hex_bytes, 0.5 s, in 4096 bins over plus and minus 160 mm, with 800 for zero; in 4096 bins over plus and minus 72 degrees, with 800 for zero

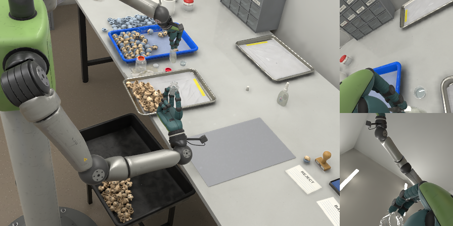R 93 939 1195, -3 -98 22, -47 21 86, 24, tips 15 26 125, 24 65 126, 6 65 126, -10 43 56, -22 42 51. L 114 1105 1764, -1 100 0, -64 0 -77, 3, tips 15 -35 125, 24 -49 125, 6 -58 126, -10 -43 56, -22 -42 51. Camera 1233, 5 65 75, 100 -8 0

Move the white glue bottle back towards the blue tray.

800800800800800800E978008008008008008008008008008008008008008008007997C49D7800800800FFF800800800800800800800800800800800800800800800
